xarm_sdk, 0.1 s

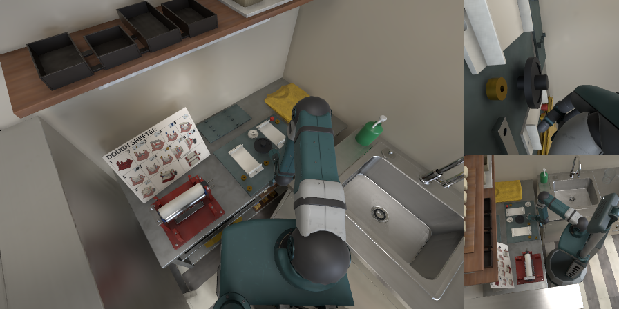R 566 -73 64, 46 -51 -73, 84 51 18, 28, tips 15 17 124, 15 77 125, 6 44 74. Base. Camera 9 173 971, 53 1 -85, 1 -100 0
arm.set_servo_cartesian([565.7, -73.1, 63.6, 166.1, 41.4, 111.7])
arm.set_gripper_position(250)
arm.move_thumb(14.8, 17.1, 124.4)
arm.move_index(15.1, 77.2, 125.4)
arm.move_middle(6.1, 43.6, 74.1)
base.move(0.0, 0.0, 0.0)

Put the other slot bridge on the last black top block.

arm.set_servo_cartesian([565.8, -76.3, 63.9, 161.4, 29.5, 100.9])
arm.set_gripper_position(327)
arm.move_thumb(14.8, 11.4, 124.4)
arm.move_index(15.1, 82.9, 125.4)
arm.move_middle(5.8, 43.9, 73.7)
